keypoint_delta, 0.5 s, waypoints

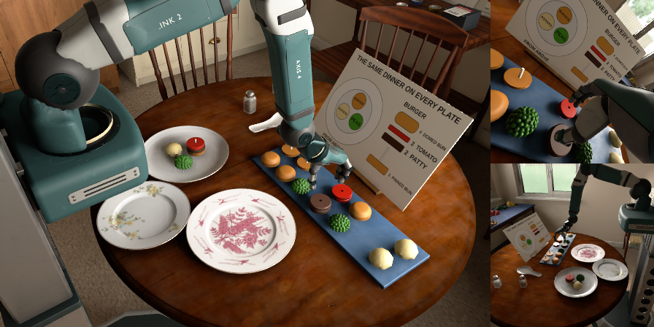R 211 743 788, 0 100 0, 92 0 40, 62, tips 15 8 124, 23 85 125, 6 85 126. Base. Camera 817, 0 65 76, 100 0 0

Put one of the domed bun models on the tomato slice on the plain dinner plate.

R585515449497500509504500489t500500500i500500500m500500500 B500500500
